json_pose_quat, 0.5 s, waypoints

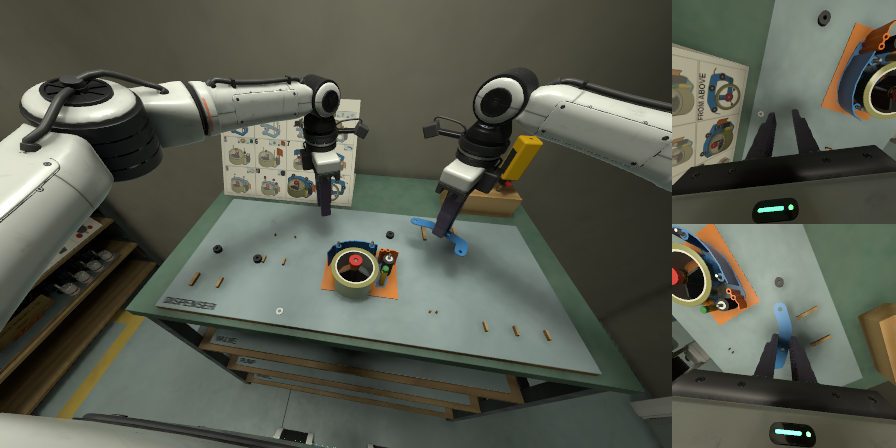R 518 -177 110, 0 -1 -100, 78 -62 1, 21. L 587 100 81, 0 0 -100, -91 -41 0, 30. Base. Head 8 45. Camera 150 11 465, 70 9 -71, 13 -99 0
{"right": {"position": [0.518, -0.177, 0.110], "rotation": [0.005, 0.900, 0.435, -0.003], "gripper": 0.021}, "left": {"position": [0.587, 0.100, 0.081], "rotation": [0.001, -0.838, 0.545, 0.002], "gripper": 0.030}, "base": [0.000, 0.000, 0.000], "head": [0.131, 0.792]}

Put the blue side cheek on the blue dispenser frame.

{"right": {"position": [0.489, -0.056, 0.129], "rotation": [0.004, 0.780, 0.626, 0.000], "gripper": 0.016}, "left": {"position": [0.629, 0.123, 0.059], "rotation": [0.002, -0.963, 0.270, -0.002]}}
